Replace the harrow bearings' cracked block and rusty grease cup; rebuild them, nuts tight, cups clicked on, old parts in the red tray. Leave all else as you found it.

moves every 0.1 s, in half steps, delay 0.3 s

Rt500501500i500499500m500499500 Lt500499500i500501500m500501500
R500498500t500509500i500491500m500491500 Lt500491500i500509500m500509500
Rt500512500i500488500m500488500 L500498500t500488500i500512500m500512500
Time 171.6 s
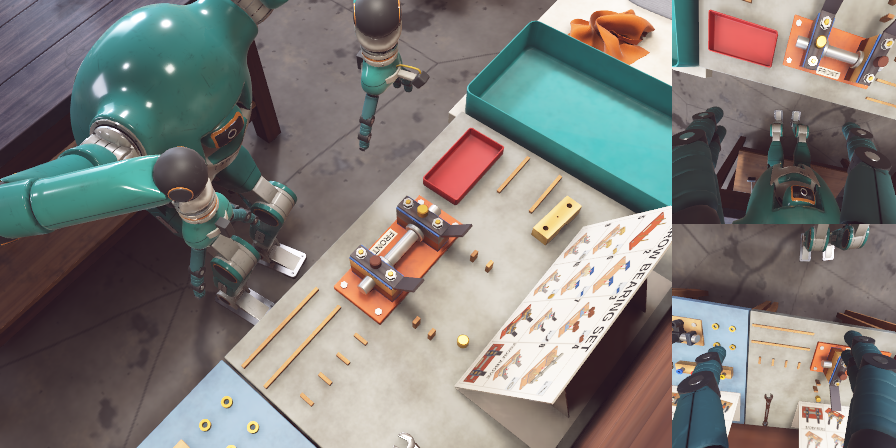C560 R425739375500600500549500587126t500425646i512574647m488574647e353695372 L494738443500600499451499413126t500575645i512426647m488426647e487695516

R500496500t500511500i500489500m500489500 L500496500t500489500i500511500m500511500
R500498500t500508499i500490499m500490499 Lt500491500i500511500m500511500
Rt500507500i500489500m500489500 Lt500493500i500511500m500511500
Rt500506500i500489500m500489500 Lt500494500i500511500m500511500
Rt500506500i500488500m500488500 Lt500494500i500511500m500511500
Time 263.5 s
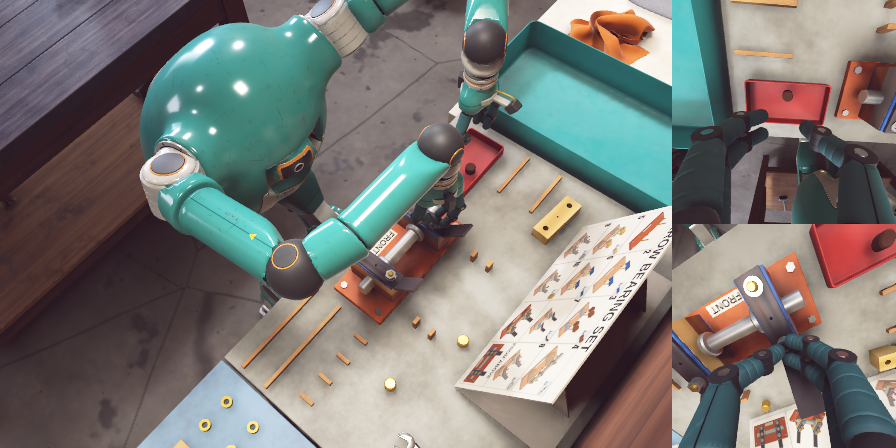C560 R515776410500600500590500543000t500493643i512509646m488507645e457729362 L537767452500600500435500424034t500526645i512475646m488475647e542710526

R499498503500600500500t500491502i500505501m500509501
R500498500501618502500t500497501m500503501e494480502
R500498500501620502500t500501500
R501498502500620500500m500498500
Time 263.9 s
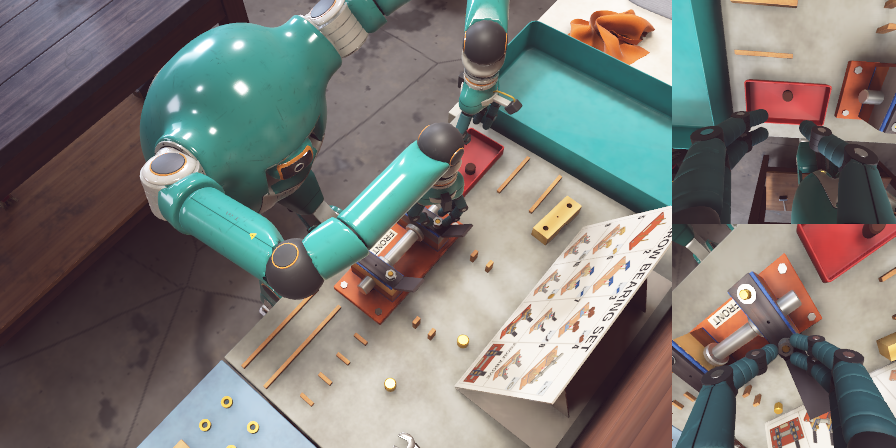C560 R515776410500600500599500512018t500482645i512517647m488517646e457728362 L537767452500600500435500424034t500526645i512475646m488475647e542710526

R501500502500618500500t500501500
R501500502501618502500
R503500501501620502500
R503500501500620500500e496476506
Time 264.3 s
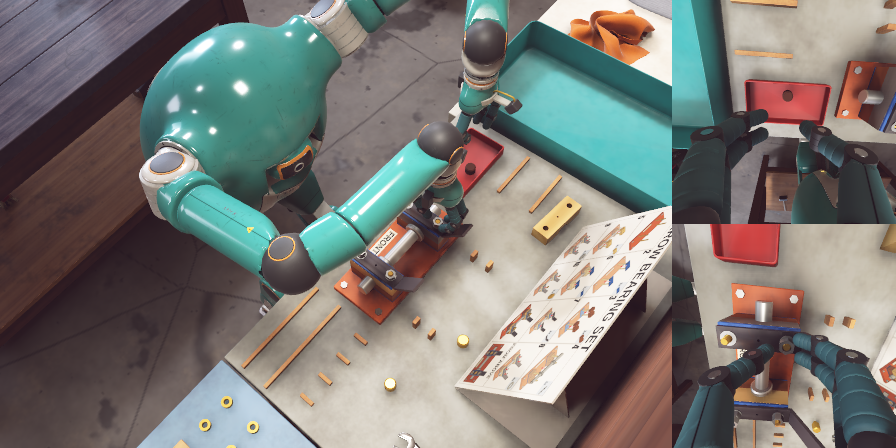C560 R515776410500600500571500430020t500481646i512518647m488519647e457724362 L537767452500600500435500424034t500526645i512475646m488475647e542710526

R502500499500620500500
R502498499501620502500
R502500499501618502500
R502500499501620502500
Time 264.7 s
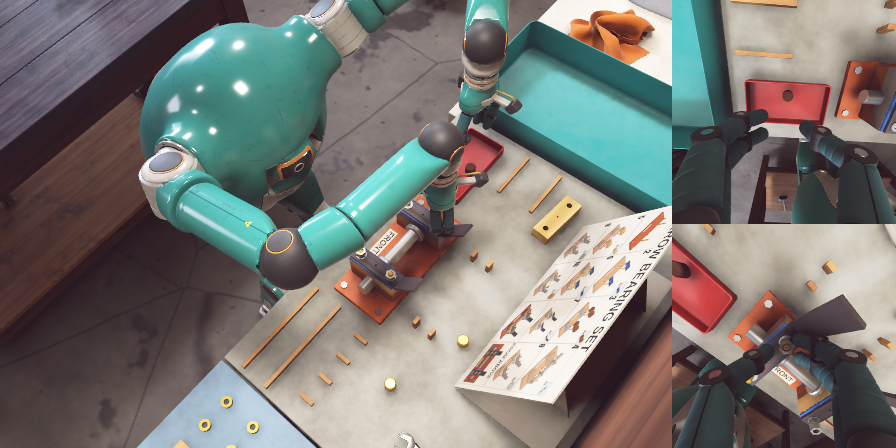C560 R515776411500600500490500400020t500481646i512518647m488518647e456720363 L537767452500600500435500424034t500526645i512475646m488475647e542711526

R500500500501618502500
R499500498500618500500e494472508
R499500498500620500500
R499498498501622502500
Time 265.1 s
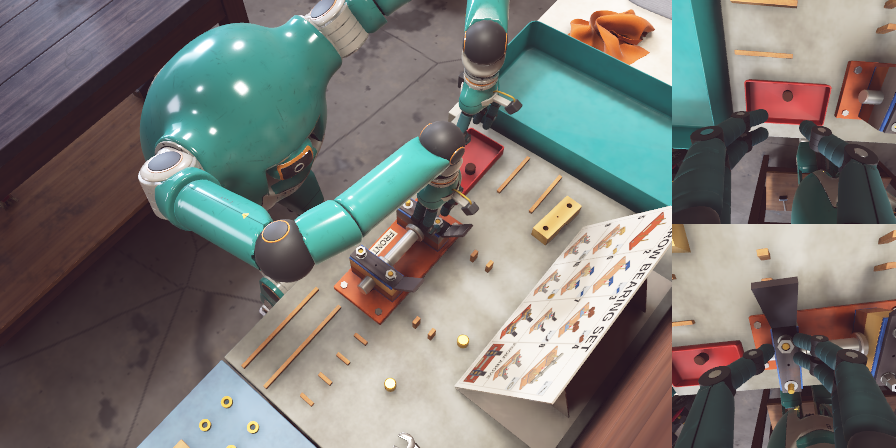C560 R515776410500600500417500445020t500481646i512518647m488518647e455717364 L537767452500600500435500424034t500526645i512475646m488475647e542711526

R500500500503620501500
R502498499501618502500
R499498498501620502500
R500500500501618502500e492470515
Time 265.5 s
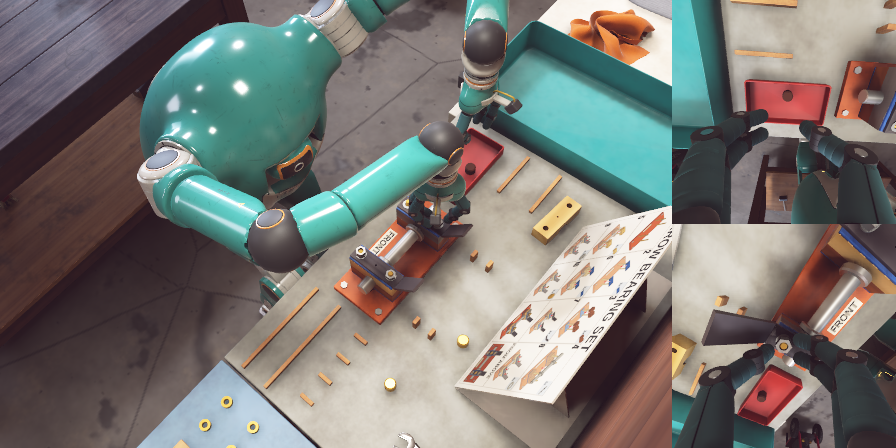C560 R515776410500600500405500530020t500481646i512518647m488518647e454711366 L537767452500600500435500424034t500526645i512475646m488475647e542710526

R500500500501618502500
R500504500501612502500
R498508501502598499500
R498506501502562499500
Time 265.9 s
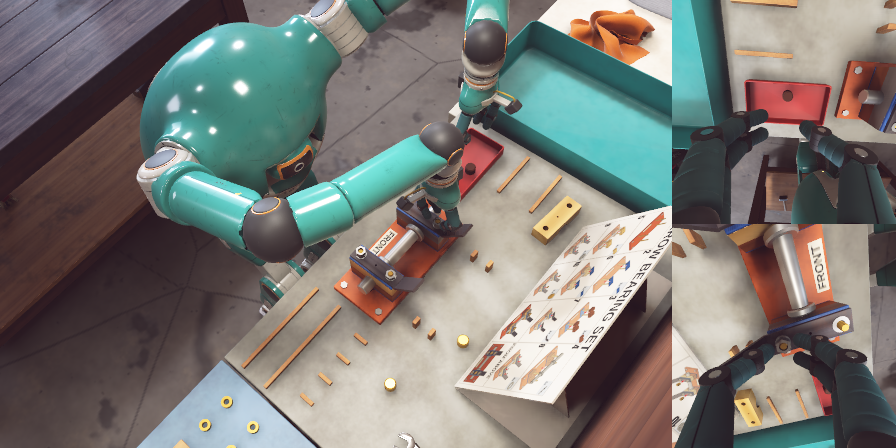C560 R515776410500600500464500593020t500481646i512518647m488518647e453706369 L537767452500600500435500424034t500526645i512475646m488475647e542711526

hold
hold
hold
R501504497t500506500i500494500m500495500
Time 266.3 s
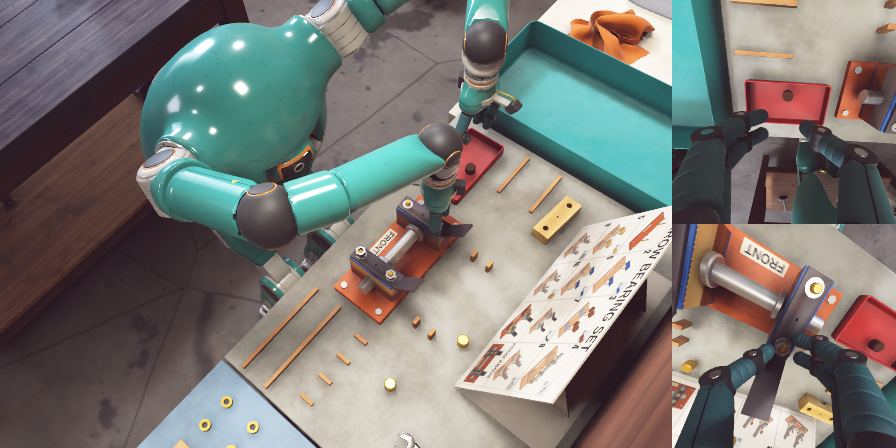C560 R515777410500600500521500598020t500481646i512518647m488518647e452703370 L537767452500600500435500424034t500526645i512475646m488475647e542710526

R503506497
Rt500506500i500494500m500495500
R500502500t500500499i500494500m500495500
Rt500499499i500499499m500495500
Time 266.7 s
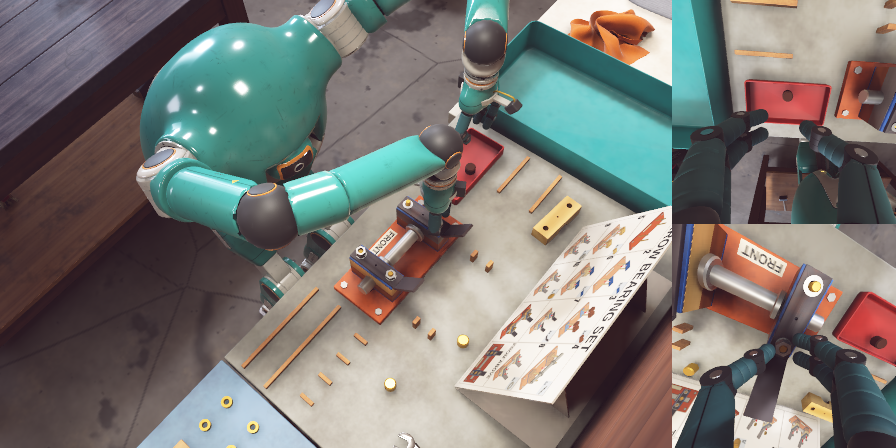C560 R515778410500600500521500598014t500484646i512515647m488515647e452704370 L537767452500600500435500424034t500526645i512475646m488475647e542710526

R500500500498492501500m500495500
R502500499498454501500m500494500
R502502499500414500500m500494500
R500502500499394498500t500503499i500497499m500498499
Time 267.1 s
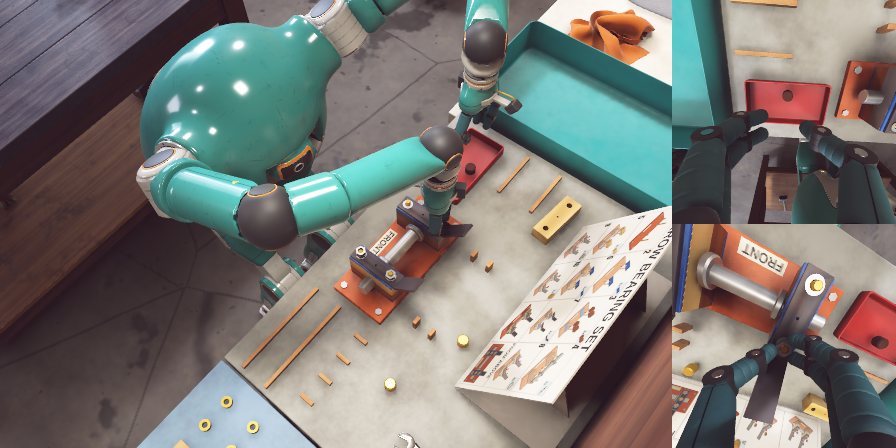C560 R515778410500600500519500598011t500483646i512513647m488510647e452704370 L537767452500600500435500424034t500526645i512475646m488475647e542710526

R499502498499390498500t500508497i500494498m500497497
R497500499497390499500t500511496i500490497m500496497e506518492
R499500498497390499500i500489496m500495497
R497500499497388499500
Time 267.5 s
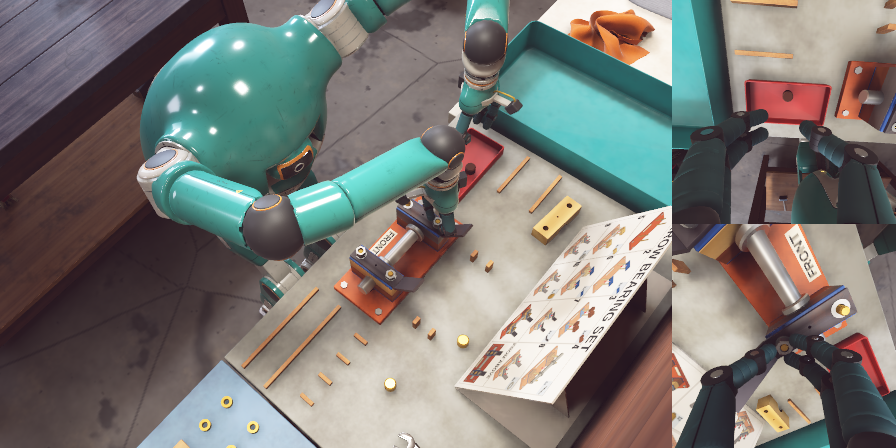C560 R516778410500600501449500586009t500484645i512513647m488507647e454709367 L537767452500600500435500424034t500526645i512475646m488475647e542710526

R499500496500388500500m500494498
R499500496500390500500i500489496m500495498
R501502496499390498500e502516493
R501502496499390496500
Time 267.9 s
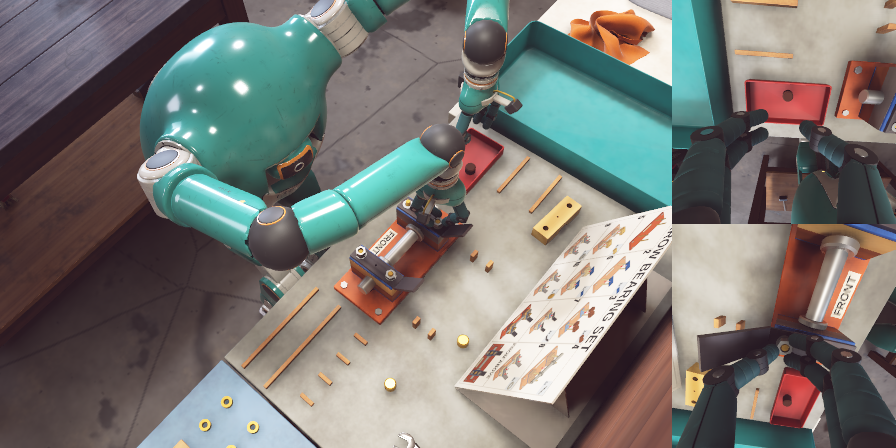C560 R516778410500600501402500520007t500486645i512513647m488506646e455714365 L537767452500600500435500424034t500526645i512475646m488475647e542710526

R501500496497390499500
R503502495497390499500
R503502497499390498500
R503502497501390497500
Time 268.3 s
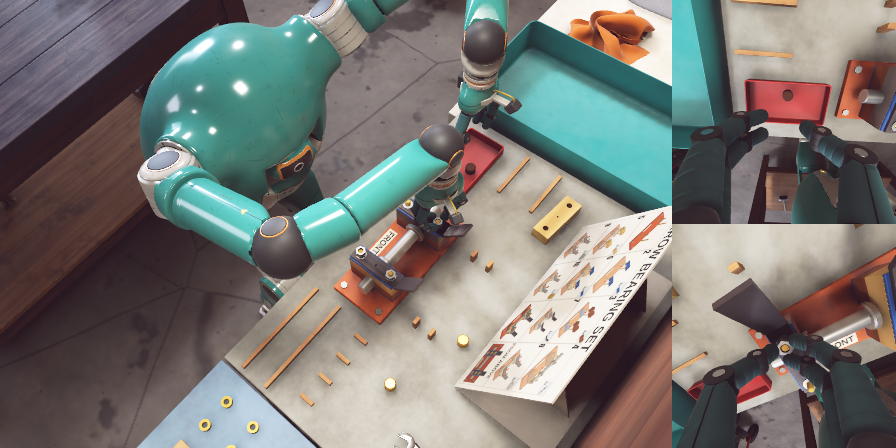C560 R515778411499600500418500442007t500486645i512513647m488506646e455718364 L536767452500600500435500424034t500526645i512475646m488475647e542711526

R503502497499388498500e503514497
R504502499499388498500i500488496m500497499
R504502499499390498500
R504502501501390497500
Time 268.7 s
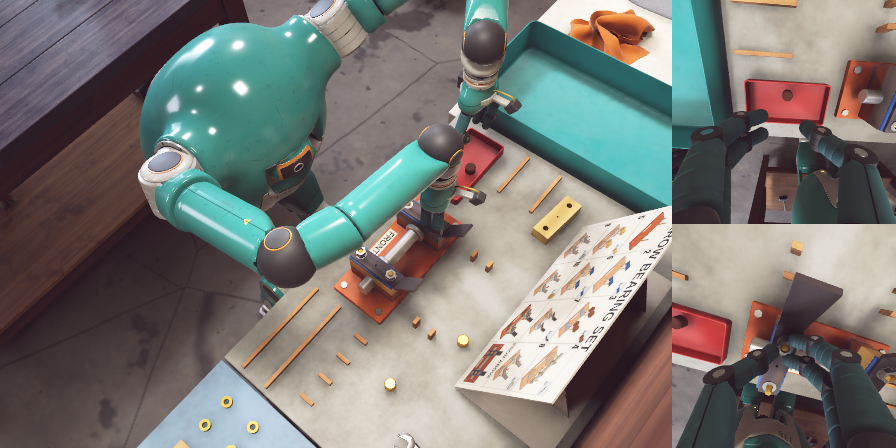C560 R515778410500600500488500401006t500486645i512513646m488505645e456722363 L536767452500600500435500424034t500526645i512475646m488475647e542711526

R504502501502390499500
R503502501500390500500t500509497m500499500e504512501
R503502503499388498500
R501502504499388498500
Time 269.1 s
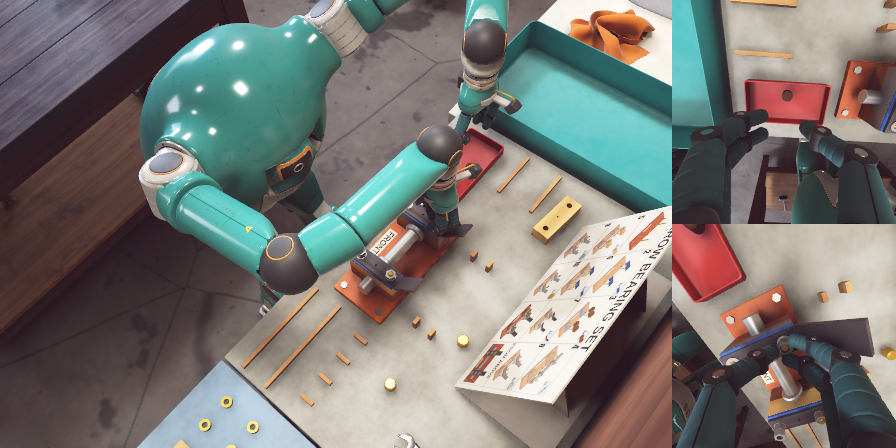C560 R515778410500600500564500423006t500486645i512513647m488504645e457726362 L536767452500600500435500424034t500526645i512475646m488475647e542711526

R501502504502388499500
R501502504500388500500e505508503
R499502504500396500500i500487494
R497502505500436500500
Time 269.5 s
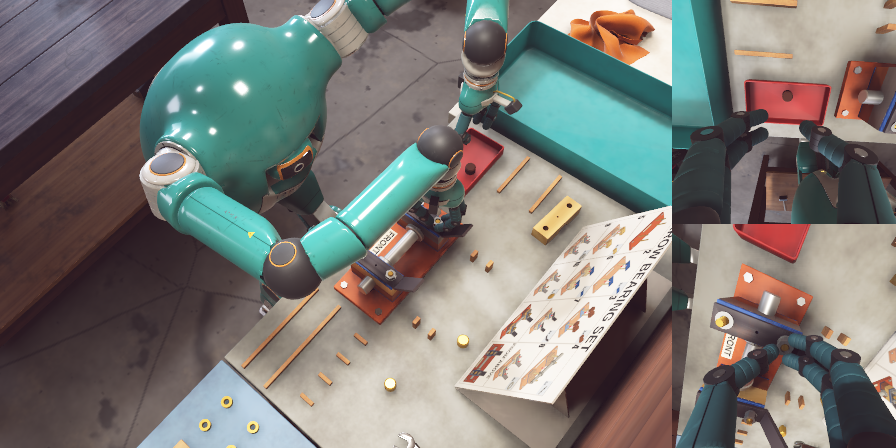C560 R515778409500600500600500495006t500486645i512513647m488505646e457729361 L537767452500600500435500424034t500526645i512475646m488475647e542711526

R497504505500476500500
hold
hold
R496502506t500506498i500490497m500499500
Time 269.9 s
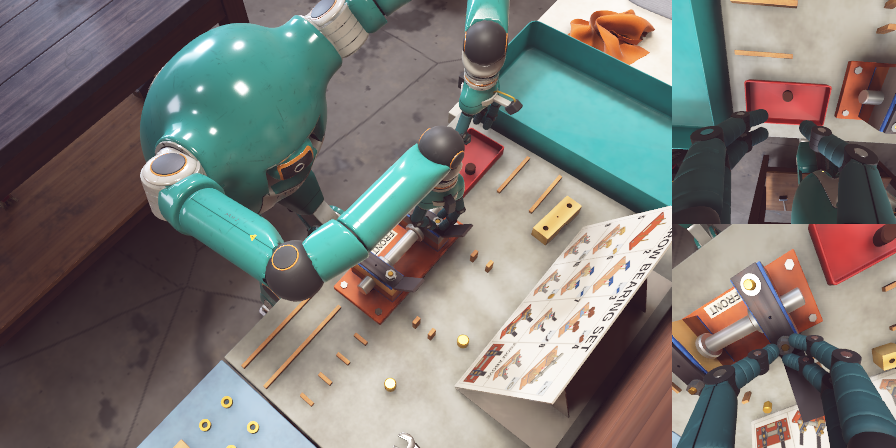C560 R515778409500600500590500543006t500486645i512513646m488505646e457729361 L537767452500600500435500424034t500526645i512475646m488475647e542711526

R496500506501502502500t500502499i500497499
R496496508501510502500t500499500i500501500m500501500
R496492508501524502500t500498500i500502500m500502500
R496492508501562502500t500497500i500503500m500504500
R496492508500600500500t500496500i500503500m500504500
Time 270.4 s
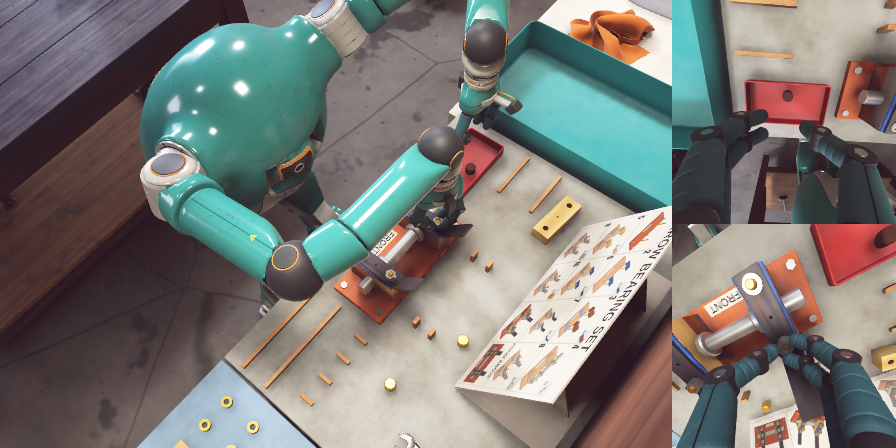C560 R515777409500600499591500541007t500486645i512514647m488506646e457729361 L537767452500600500435500424034t500526645i512475646m488475647e542711526

R498496507500618500500t500497500m500503499
R499498504500620500500t500499500i500501500e494478502
R501500502501620502500t500501500
R500498500501618502500m500499499
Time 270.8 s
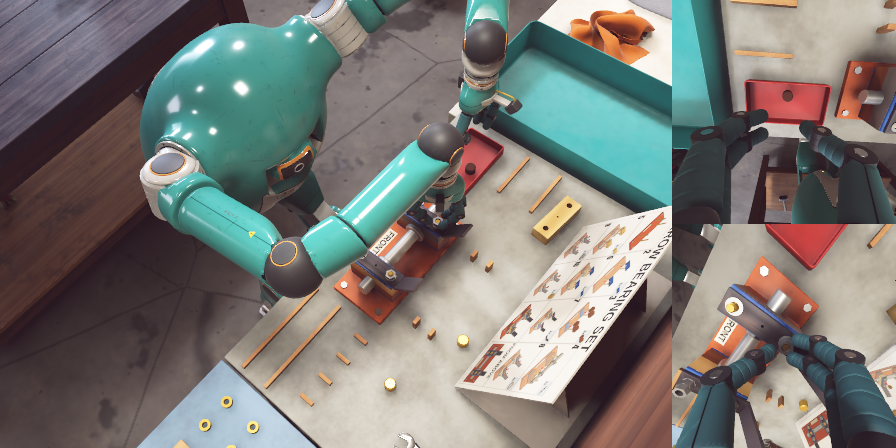C560 R515776410500600499598500479016t500482645i512517647m488511647e457727362 L537767452500600500435500424034t500526645i512475646m488475647e542711526

R501500502500618500500
R503500501500620500500m500499500
R502500499500620500500t500499500m500506501e495480504
R502498499500618500500
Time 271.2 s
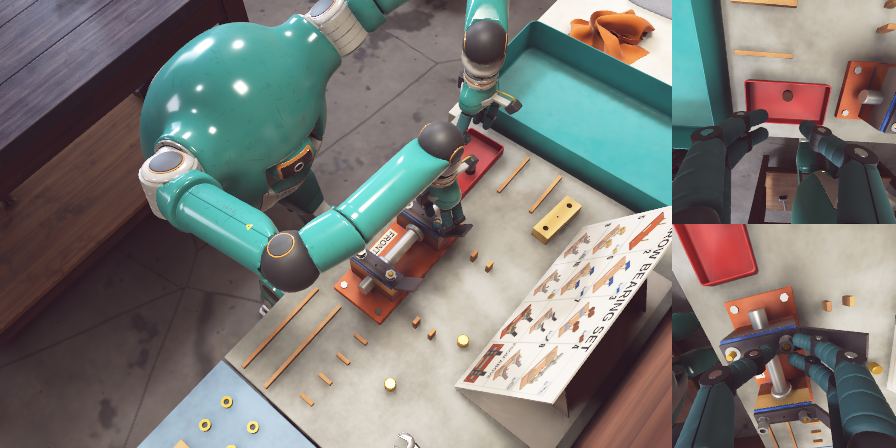C560 R515776410500600500545500411015t500483645i512518647m488511645e456723363 L537767452500600500435500424034t500526645i512475646m488475647e542710526

R502498499501620502500m500506501
R502500499501620502500e493478504
R502500499500620500500
R500498500500618500500
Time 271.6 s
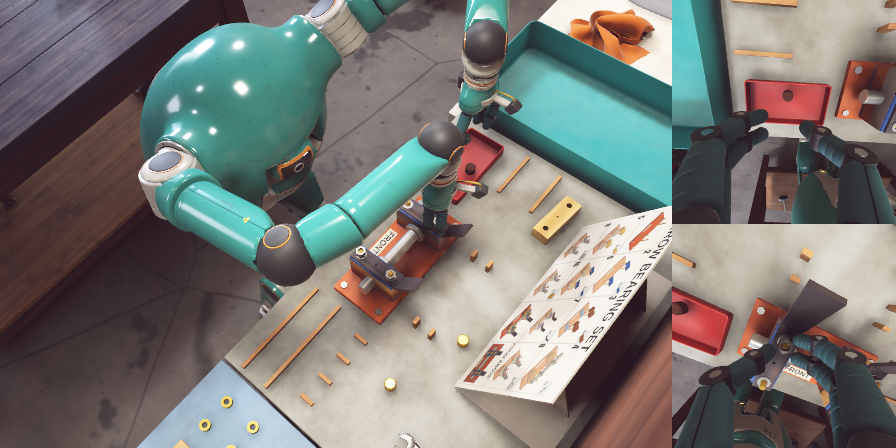C560 R515776410500600500459500409018t500482645i512518647m488516646e456719363 L537767452500600500435500424034t500526645i512475646m488475647e542710526

R500500500501620502500
R500500500501620502500e494476508
R502500499501620502500
R501498497501618502500
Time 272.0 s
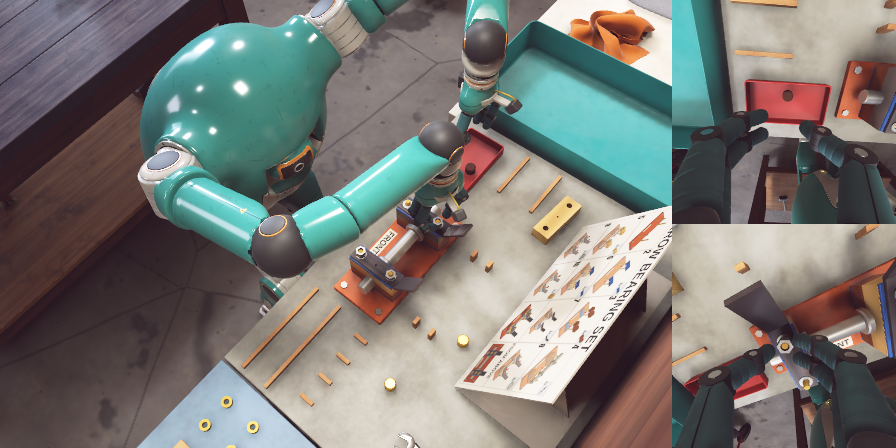C560 R515776410500600500403500475019t500482645i512518647m488517646e455715365 L537767452500600500435500424034t500526645i512475646m488475647e542710526

R499500498500618500500
R499500498500620500500e492470513
R500498500503620501500
R500498500503618501500
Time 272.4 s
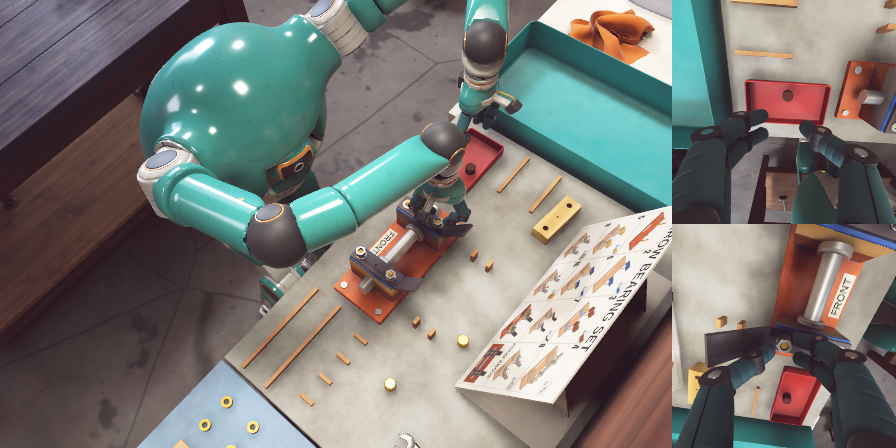C560 R515776410500600500420500560019t500482645i512518647m488517647e454710367 L537767452500600500435500424034t500526645i512475646m488475647e542710526

R500504500501612502500
R498510501501598502500
R500506500500560500500
R500502500500522500500
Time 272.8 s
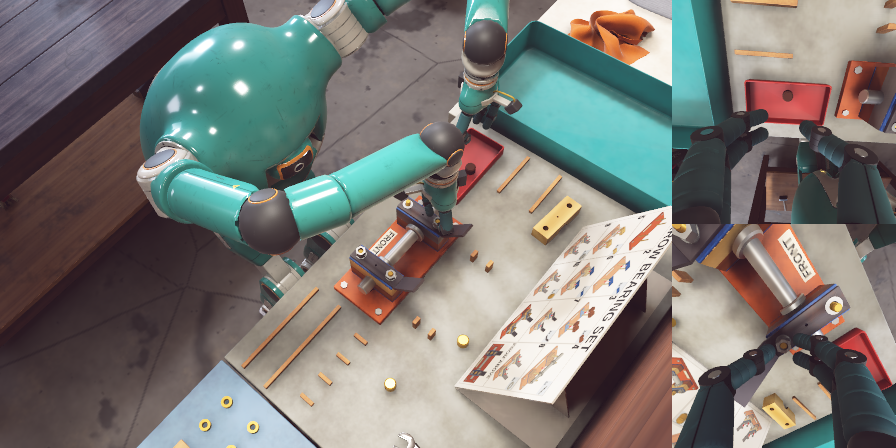C560 R515776410500600500494500600019t500482645i512518647m488517646e452704370 L537767452500600500435500424034t500526645i512475646m488475647e542710526

hold
hold
R500500500500516500500
R498500501500534500500
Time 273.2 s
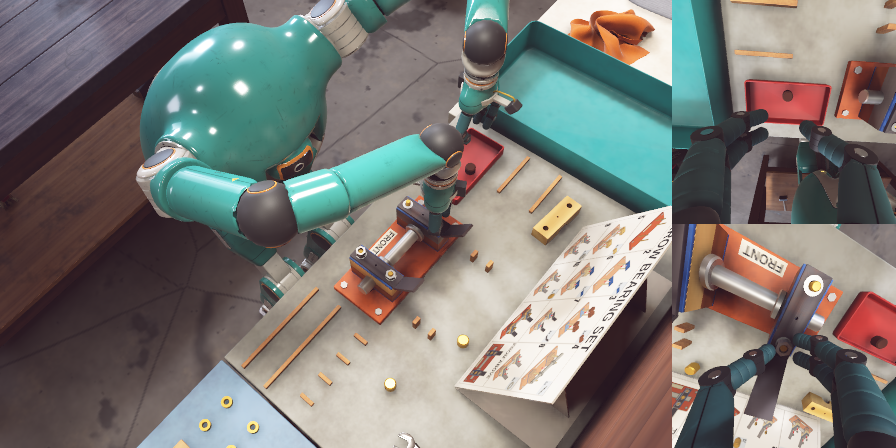C560 R515777410500600500521500598019t500482645i512518647m488517646e452703371 L537767452500600500435500424034t500526645i512475646m488475647e542710526

R498498501500546500500
R500498500501550502500
R500500500501540502500e497486511
R500500500500526500500
